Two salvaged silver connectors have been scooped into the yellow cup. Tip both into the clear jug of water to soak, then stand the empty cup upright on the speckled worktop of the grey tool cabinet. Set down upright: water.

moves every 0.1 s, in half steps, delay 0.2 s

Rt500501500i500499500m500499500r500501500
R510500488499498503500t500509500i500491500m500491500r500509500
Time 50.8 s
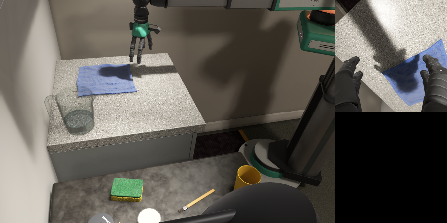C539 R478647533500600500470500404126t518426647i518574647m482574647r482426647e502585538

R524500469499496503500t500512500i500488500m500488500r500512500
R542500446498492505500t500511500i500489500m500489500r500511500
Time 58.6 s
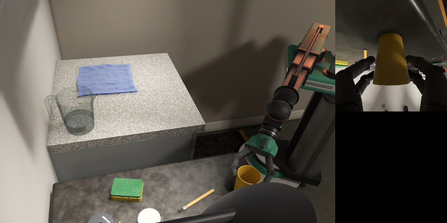C539 R575672380458561433585500447060t518461647i518537647m482540647r482460647e614634442

Rt500502500i500496500m500496500r500503500
Rt500505499i500487498m500489499r500510499
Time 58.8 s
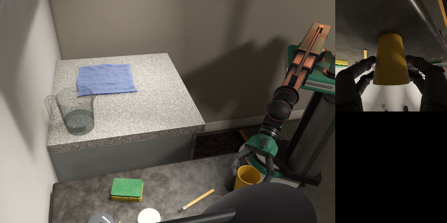C539 R575672380458561433585500447057t518463647i518536647m482539647r482461647e614634442

Rt500510498i500480496m500482497r500517497
Rt500512498i500480496m500482497r500518497
Ri500482496m500484497
hold
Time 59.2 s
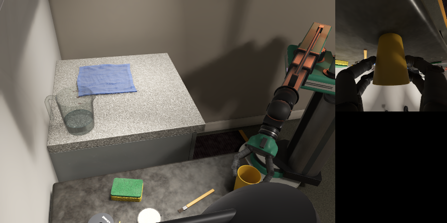C539 R575672380458561433585500447055t518464647i518535646m482537646r482462646e614634442

hold
R500496500
R500482500e500482500
R500466500e500466500
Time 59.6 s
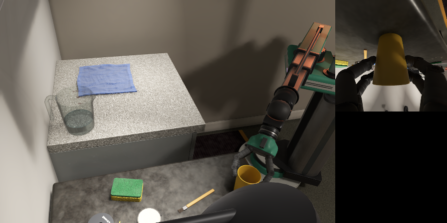C539 R575672380458562433585500447055t518464647i518535646m482537646r482462646e614634442

R500452500e501458502
R500446500e502456504
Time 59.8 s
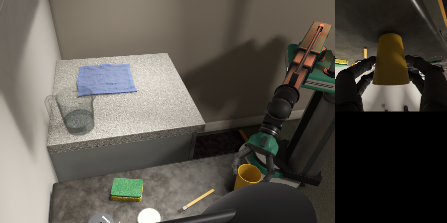C539 R575669380458561433585500447055t519464647i518535646m482537646r482462646e614631442

R500444500e503456505
R500448500e502456504
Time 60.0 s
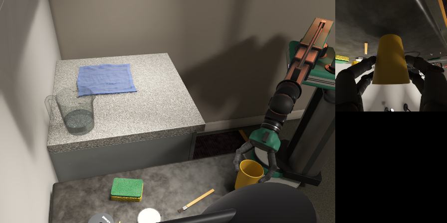C539 R575663380458561432585500447055t519464647i518535646m482537646r482462646e614626443

R500458500e499458498
R500474500e498468496
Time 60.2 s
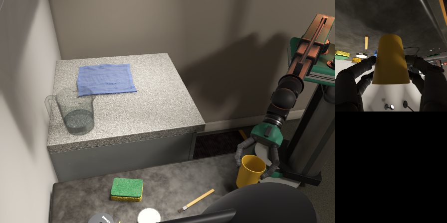C539 R575658380458560432585500447055t519464647i518535646m482537646r482462646e614621443

hold
hold
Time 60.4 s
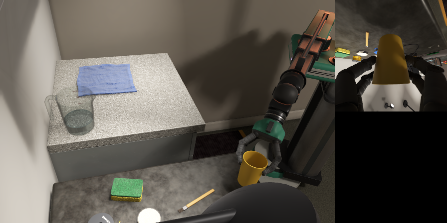C539 R575654380458561433585500447055t519464647i518535646m482537646r482462646e614617442

hold
hold
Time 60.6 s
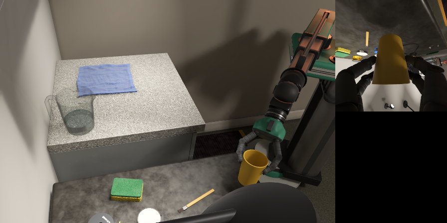C539 R575654380458562433585500447055t519464647i518535646m482537646r482462646e614616442

hold
R475500509
R446500518
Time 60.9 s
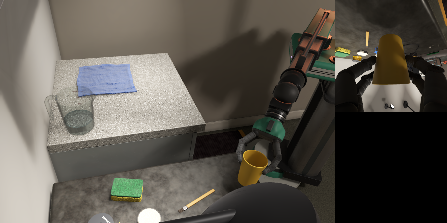C539 R575654380458561433585500447055t519464647i518535646m482537646r482462646e614617442

R422502524502498499500
R411502525502496499500
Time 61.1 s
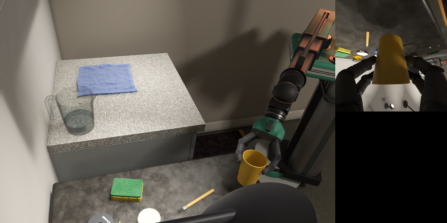C539 R571654381458562433585500447055t519464647i518535646m482537646r482462646e609617444

R400502529501496497500
R397500532499496498500
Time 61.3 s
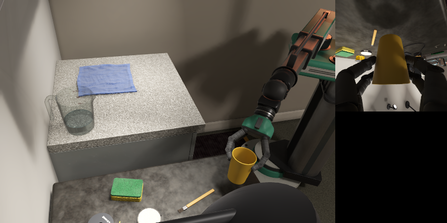C539 R565655383459562433585500448055t519464647i518535646m482537646r482462646e604617445

R395500533499496498500
R395498533498494496500
